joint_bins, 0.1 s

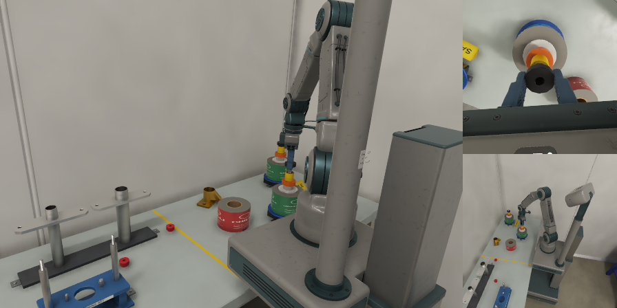R joints 46 22 14 121 -10 38 -65, 408 -232 220, -1 -1 -100, -65 76 0, 38. Torso joints 609. Base. Camera -399 641 654, 76 -57 -33, -59 -81 4

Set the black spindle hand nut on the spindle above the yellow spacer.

132 131 133 129 123 125 133 54 129 128 128 128
